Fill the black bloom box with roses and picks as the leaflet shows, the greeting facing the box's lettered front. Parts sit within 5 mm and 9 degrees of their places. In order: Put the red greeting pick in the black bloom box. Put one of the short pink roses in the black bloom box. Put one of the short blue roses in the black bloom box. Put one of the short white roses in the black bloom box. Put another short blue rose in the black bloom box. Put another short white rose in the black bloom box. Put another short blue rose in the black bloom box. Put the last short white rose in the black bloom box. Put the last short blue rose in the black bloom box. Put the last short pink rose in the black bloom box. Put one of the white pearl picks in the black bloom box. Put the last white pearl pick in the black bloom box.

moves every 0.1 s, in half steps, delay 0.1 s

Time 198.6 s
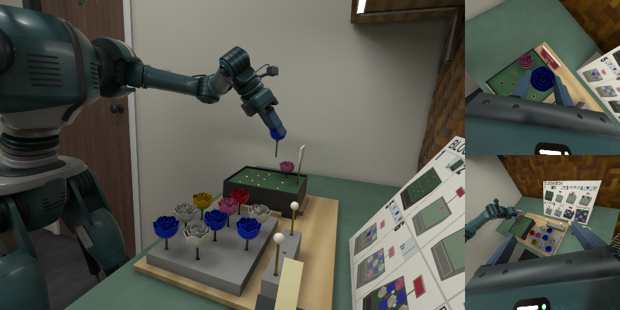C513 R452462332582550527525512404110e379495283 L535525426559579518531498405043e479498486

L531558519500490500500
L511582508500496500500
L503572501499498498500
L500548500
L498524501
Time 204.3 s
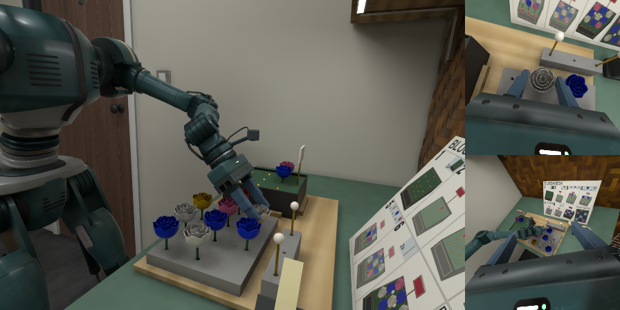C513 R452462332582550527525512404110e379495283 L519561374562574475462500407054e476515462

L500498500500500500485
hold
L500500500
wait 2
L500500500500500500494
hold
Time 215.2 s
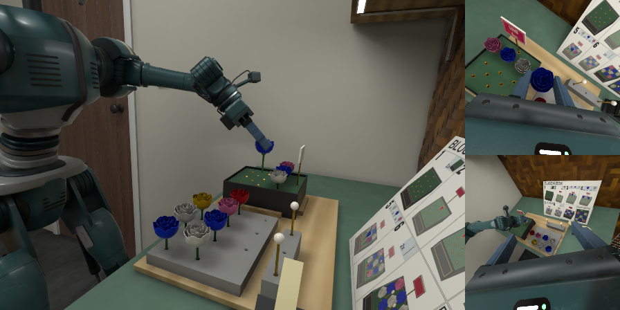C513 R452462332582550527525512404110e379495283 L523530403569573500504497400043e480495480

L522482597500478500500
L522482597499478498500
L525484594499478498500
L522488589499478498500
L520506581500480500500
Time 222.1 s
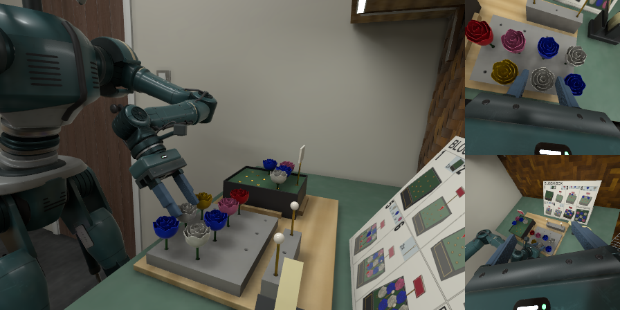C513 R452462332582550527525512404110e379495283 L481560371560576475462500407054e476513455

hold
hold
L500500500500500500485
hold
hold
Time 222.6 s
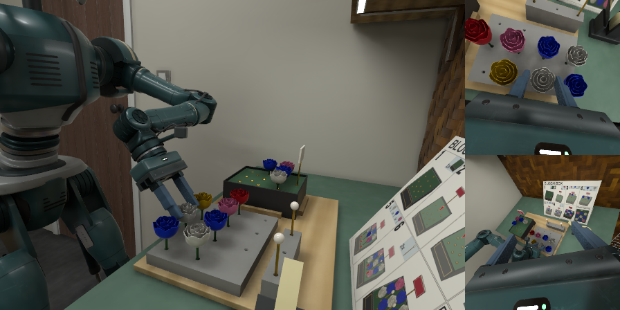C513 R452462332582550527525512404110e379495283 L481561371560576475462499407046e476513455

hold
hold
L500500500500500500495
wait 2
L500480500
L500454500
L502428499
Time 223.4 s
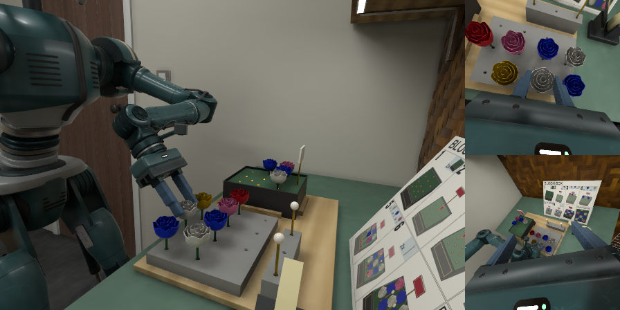C513 R452462332582550527525512404110e379495283 L481558371560576475462499407042e476512455

L505412504500498500500e514452497
L516416521500494500500
L530432538500490500500
L544456553500482500500
L551474566500474500500e510470547
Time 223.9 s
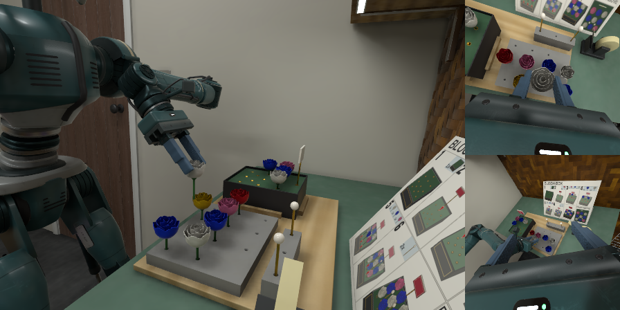C513 R452462332582550527525512404110e379495283 L486537377561576478468499405042e480502458

L555482574500472500500e510458554
L560480579500472500500
L564478581500472500500
L563478579500472500500
L561478580500470500500
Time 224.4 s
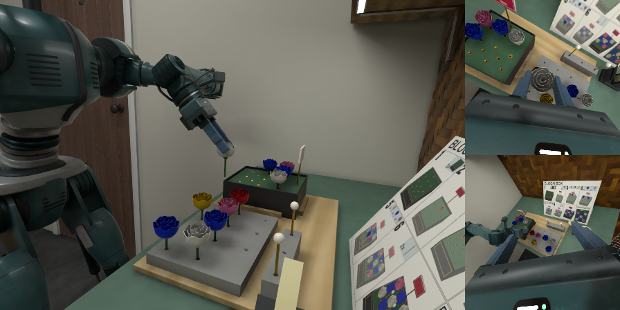C513 R452462332582550527525512404110e379495283 L500532397565576493491498400042e481495474

L562478582500470500500
L562480582500472500500
L561480580499472498500
L557480573499472498500
L551486567498472501500
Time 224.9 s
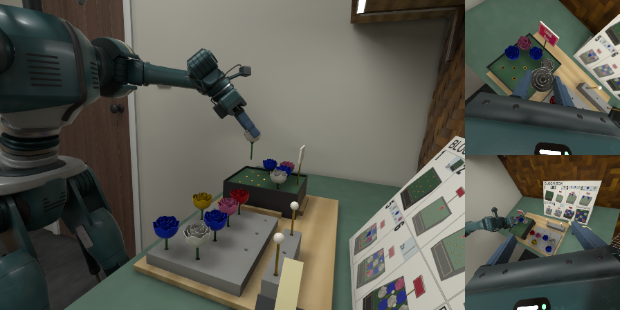C513 R452462332582550527525512404110e379495283 L519525422564576512521497402042e479492489

L546504561498476501500e492494523
L538528552500482500500
L526558534500490500500
L511582515500494500500
L502574503
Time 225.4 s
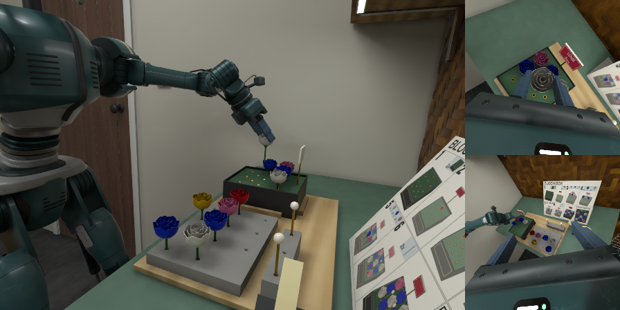C513 R452462332582550527525512404110e379495283 L529533435560577522538496408043e476493496

L500550500
L500526500
hold
hold
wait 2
L500502500
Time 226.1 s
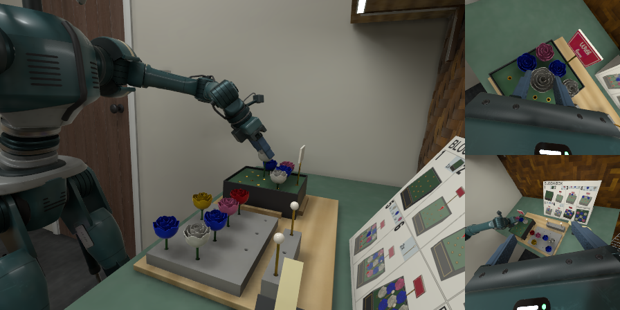C513 R452462332582550527525512404110e379495283 L529543435560576522539496408042e476498496

L500506500
L500512500
L500516500
L500520500
L498524501
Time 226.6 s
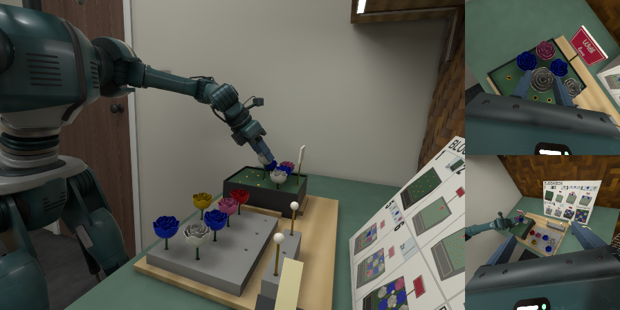C513 R452462332582550527525512404110e379495283 L529546435561576522539496408042e476499495

L498526501
L500526500
L500522500
L500516500
L500510500
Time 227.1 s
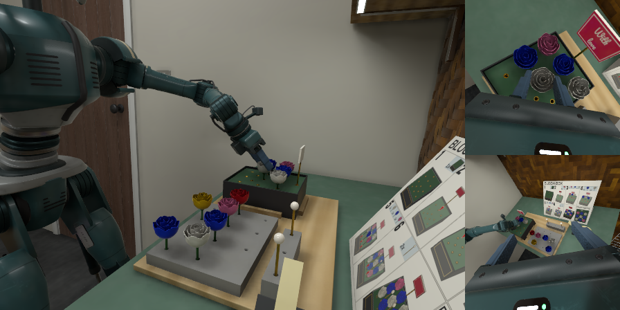C513 R452462332582550527525512404110e379495283 L529552435560576523539497408042e475502495

L500506500
hold
hold
hold
L500502500500500500510
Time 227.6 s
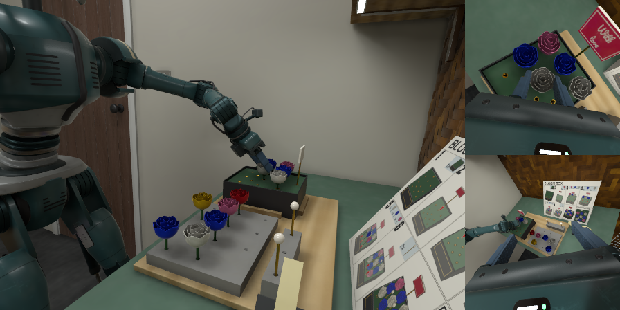C513 R452462332582550527525512404110e379495283 L529553435561576522539496408042e475503495

L500502500500500500508
hold
hold
L499498498
L494484497
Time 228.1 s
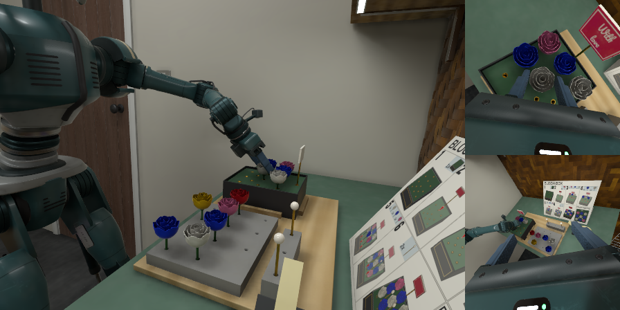C513 R452462332582550527525512404110e379495283 L529554435561576523539497408050e475503495

L486464492e504482500
L477462479500504500500e508478493
L465472462500512500500
L455486440502520499500
L446500425502524499504
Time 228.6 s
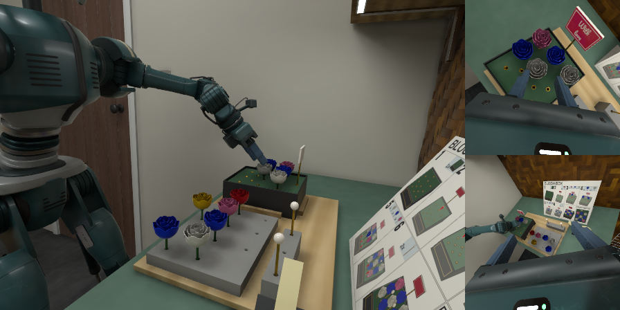C513 R452462332582550527525512404110e379495283 L522546429562576519533496406050e476500494

L441508416500526500500
L439508415500528500500
L439508415502530499500
L440508414502528499500e508508441
L438508413500528500500e506504437
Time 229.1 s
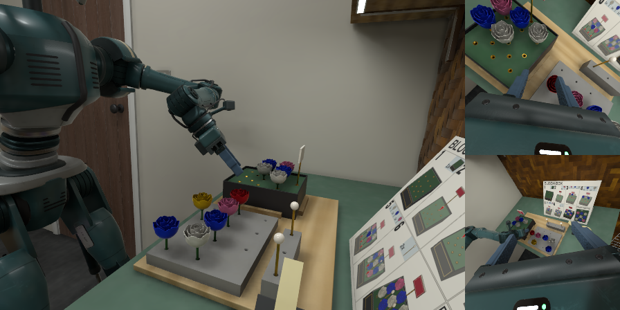C513 R452462332582550527525512404110e379495283 L506548405566575503507498400054e479503480

L439506415500528500500
L440506414500528500500
L440508414500528500500
L439508415502530499500
L439508415502528499500
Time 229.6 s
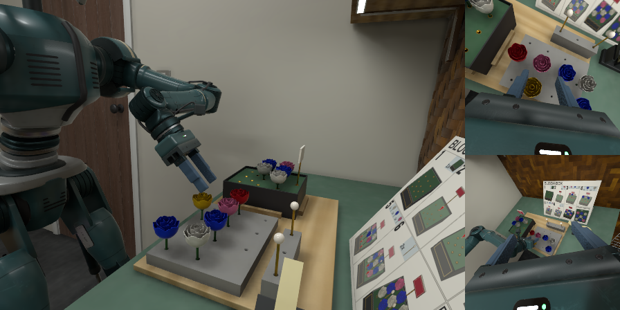C513 R452462332582550527525512404110e379495283 L489550381564575486480499402054e479505461

L440508414500528500500e487500432
L442508418500528500500
L452504435500522500500
L466504455500516500500
L482502476
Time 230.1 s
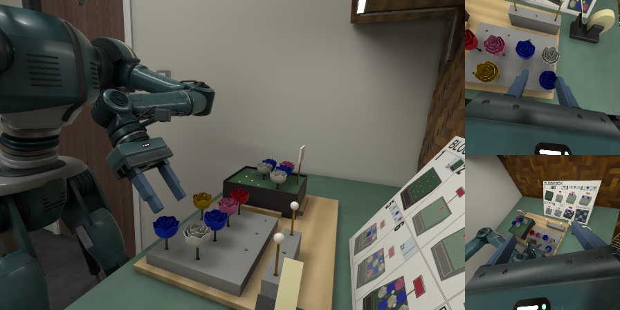C513 R452462332582550527525512404110e379495283 L474552360560575472457500410054e475506443

L495500491
hold
L500500500500502500500
hold
hold
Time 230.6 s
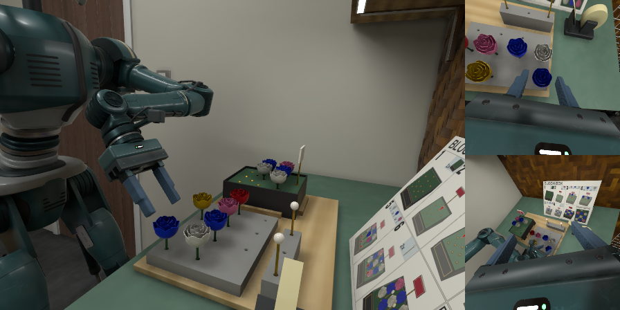C513 R452462332582550527525512404110e379495283 L473552358559575470455500411054e474506441

L503510496
L507524492
L507530492
L506528494
L505524497
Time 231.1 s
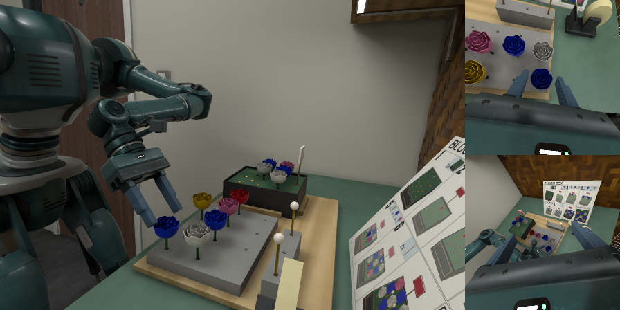C513 R452462332582550527525512404110e379495283 L474557356559575470455500411054e473508440

L505518497
L503512498
L502508499
L500504500
hold
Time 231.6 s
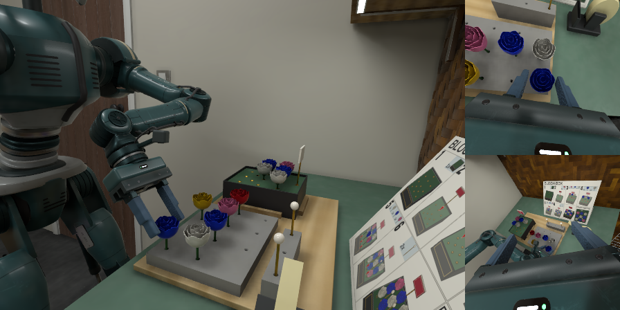C513 R452462332582550527525512404110e379495283 L475561356559575470454500411054e473510440

L500500500498500501485
hold
hold
hold
hold
hold
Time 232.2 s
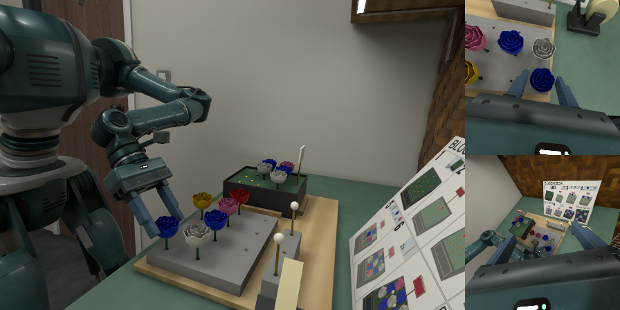C513 R452462332582550527525512404110e379495283 L475561355558575470454499411054e473511441

hold
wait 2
L500500500502500499494
hold
L500500500500500500500
hold
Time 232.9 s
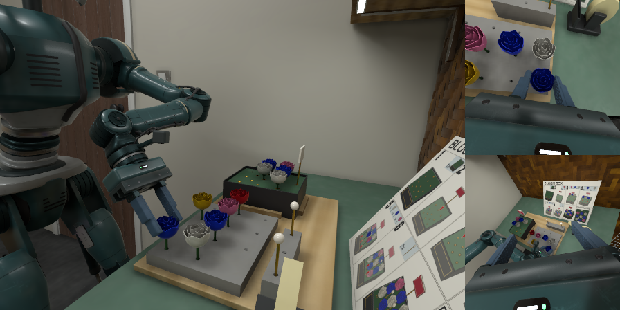C513 R452462332582550527525512404110e379495283 L475561356559575470454500411044e473511440

hold
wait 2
L500478500
L500452500
L503426501
L506410506
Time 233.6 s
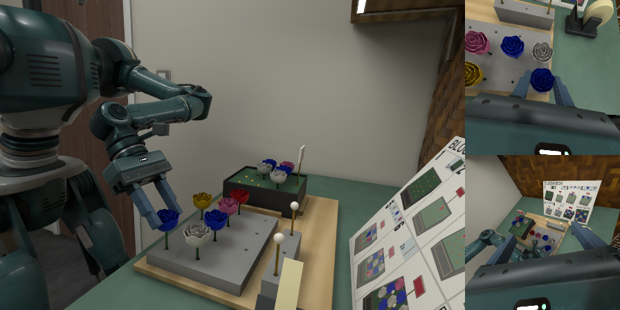C513 R452462332582550527525512404110e379495283 L475556356559575470454500411043e474508441

L516416521500496500500
L531436540500488500500
L543458556499478498500e517474539
L551474567499472498500
L559480577499468498500e517470550
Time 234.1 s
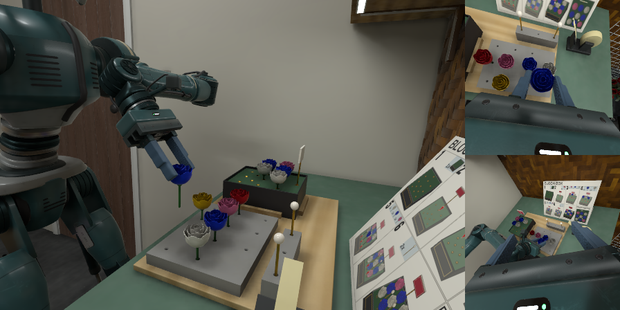C513 R452462332582550527525512404110e379495283 L481536364561575475463499407043e478499447

L562480582500468500500e517462559
L561480585500468500500e512476562
L561480585499468498500e507484558
L563478584499468498500
L565478583499468498500
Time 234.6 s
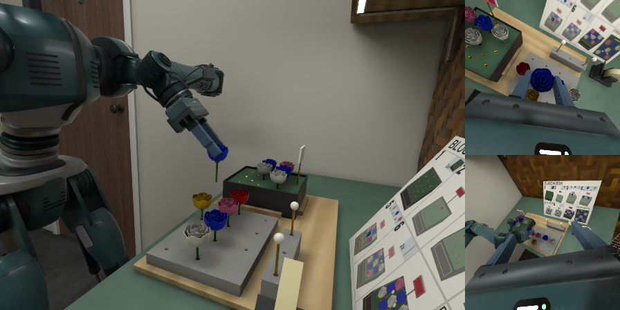C513 R452462332582550527525512404110e379495283 L498531387567574493492498400043e482492463

L563478584499470498500
L561478585499470498500
L557480578500468500500e498468545
L552486569500468500500e495466532
L547502563499472498500e495490528
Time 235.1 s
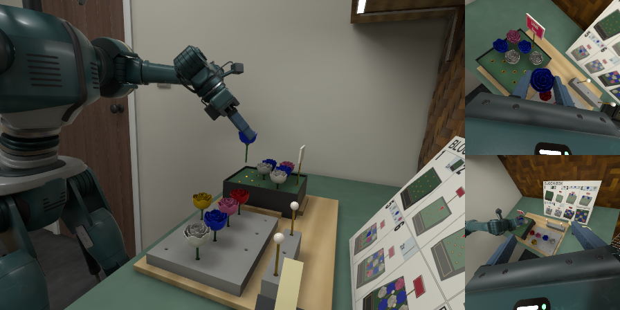C513 R452462332582550527525512404110e379495283 L515525410567574512522496402043e481487478

L539524554499480498500
L525558536500488500500
L512584516500494500500
L503576505
L498552501
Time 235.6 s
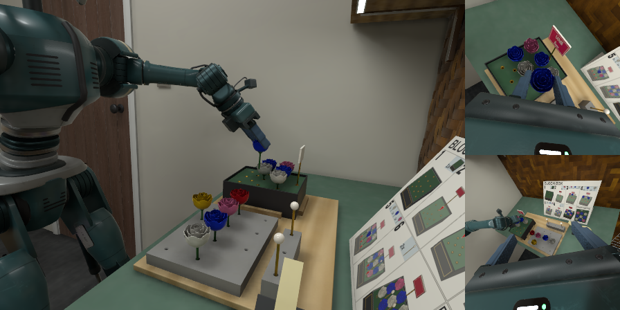C513 R452462332582550527525512404110e379495283 L523535422564573523538496408043e480491484

L497526499500500500500
L499508498
hold
L500500500
hold
L500504500
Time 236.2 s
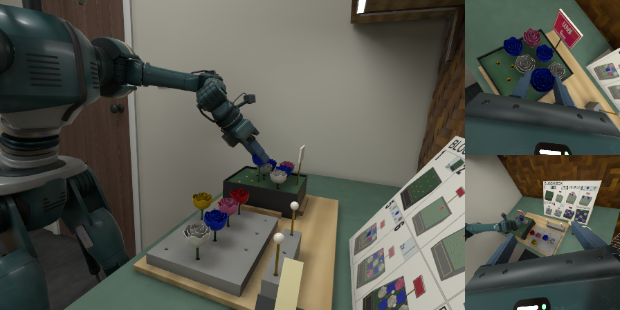C513 R452462332582550527525512404110e379495283 L523543422564573523538496408043e480495484

L499508498
L499512498499498498500
L500514500
L500520500500500500500
L500524500
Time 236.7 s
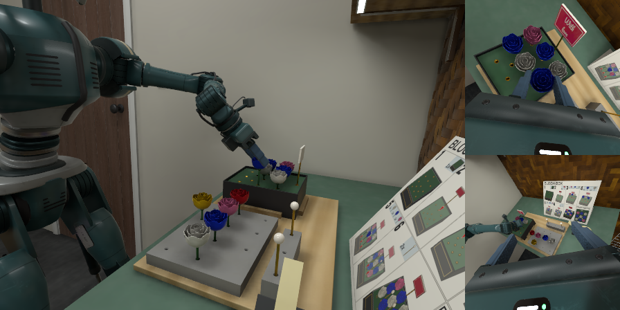C513 R452462332582550527525512404110e379495283 L523546422565573524539495408043e480496484

L500526500
L500526500
L498522501
L498516501
L500510500
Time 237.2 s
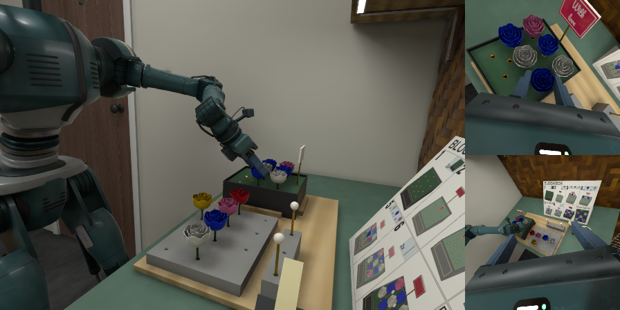C513 R452462332582550527525512404110e379495283 L523552422564573523539495408043e479499483

L500506500
hold
hold
L500502500500500500510
L500502500500500500507
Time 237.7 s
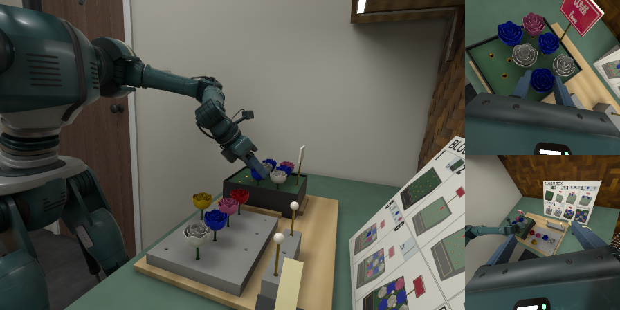C513 R452462332582550527525512404110e379495283 L523553422565573523539495408043e479500483

hold
hold
L497490499
L491472496e503482498
L483462482500504500500e506476490
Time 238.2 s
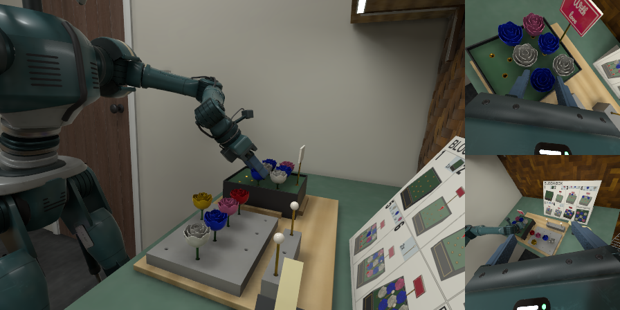C513 R452462332582550527525512404110e379495283 L523552422565573524539495408050e479500483

L475466464501508502500
L467480445501516502500
L462496427501524502500
L459506415503528501504
L459510411503530501500
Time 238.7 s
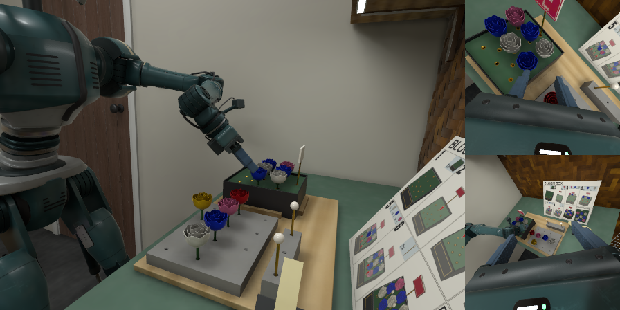C513 R452462332582550527525512404110e379495283 L514546408567573514525496403051e481497476

L458510409501530502500
L458510409500530500500
L457510407500530500500e495500438
L455508408501530502500
L456508410501530502500
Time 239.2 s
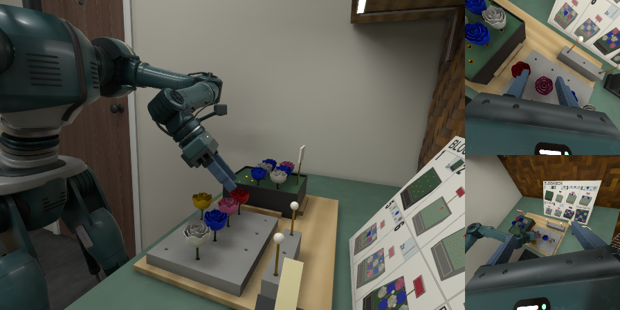C513 R452462332582550527525512404110e379495283 L503549382568574496496498400054e480499459

L456510410501530502500
L458508409501530502500
L457508412501530502500
L462508425500526500500
L473506444498518501500
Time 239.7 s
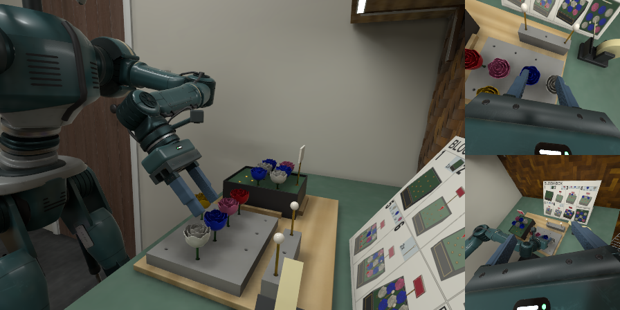C513 R452462332582550527525512404110e379495283 L491551357563575479469500405054e476500442

L486502467498510501500
L493500488
hold
hold
hold
hold
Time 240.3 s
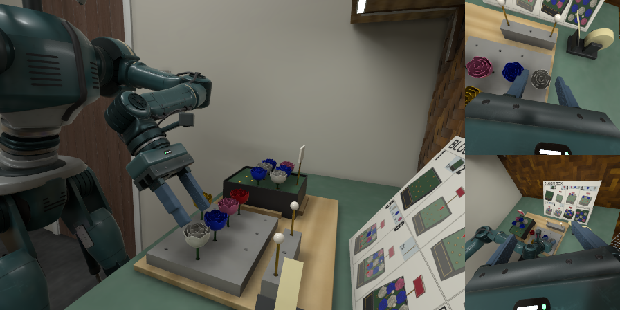C513 R452462332582550527525512404110e379495283 L488552351561575475463500407054e474501437

L502512499
L501526497
L503530496e496508497
L505528497
L508522498
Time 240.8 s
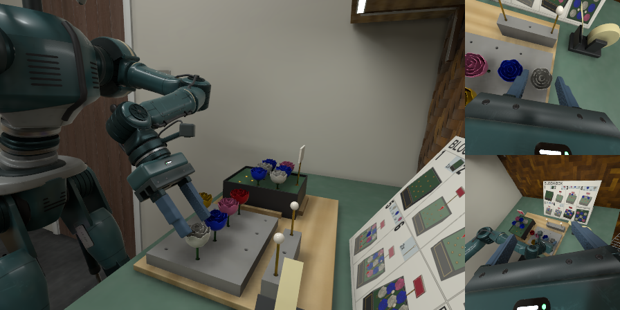C513 R452462332582550527525512404110e379495283 L489557350561575475463500407054e473502436

L504518500
L502512499
L502506499
L502502499
hold
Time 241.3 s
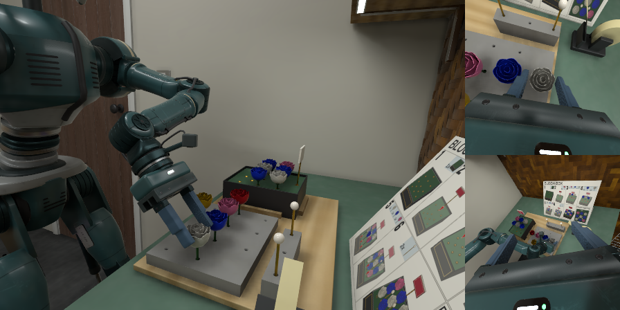C513 R452462332582550527525512404110e379495283 L490561350561575475463500407054e472504436

hold
L500500500500500500485
hold
hold
hold
hold
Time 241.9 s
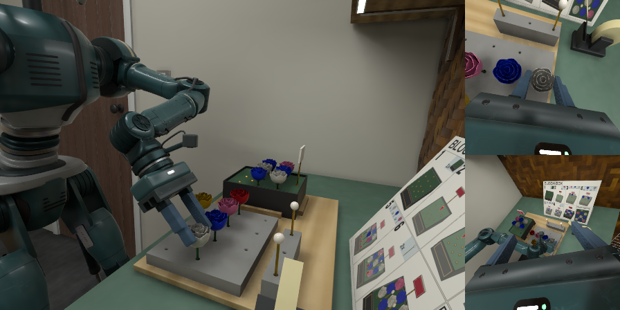C513 R452462332582550527525512404110e379495283 L490561350561575475463500407044e472504436

L500500500500500500494
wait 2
L500478500
L500454500
L501426502
L504410507
